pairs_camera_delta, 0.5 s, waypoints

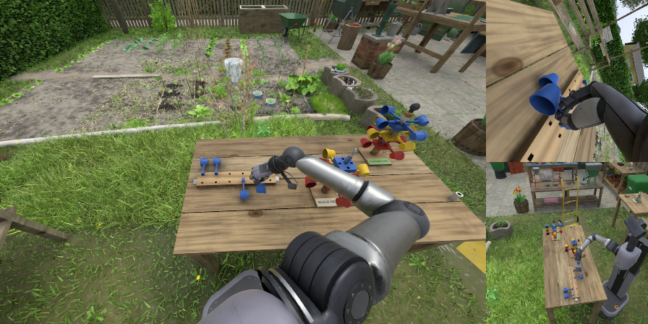R 65 77 674, -1 45 89, -100 4 -3, 1, tips 13 31 104, 20 44 105, 6 46 105, -8 36 47. Base. Head -33 50. Camera 646, 0 -64 -77

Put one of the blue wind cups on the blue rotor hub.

position x=+133 y=-45 z=-129 rotation rx=-2.4 ry=-0.1 rz=+1.4 grip=-1 thumb thumb_x=+2 thumb_y=+13 thumb_z=-4 index index_x=-2 index_y=-7 index_z=-2 middle middle_x=-1 middle_y=-6 middle_z=-3 ring ring_x=+0 ring_y=+0 ring_z=+0 | base forward=+0 left=+0 turn_left=+0.0 | head pan=+0.1 tilt=+0.0
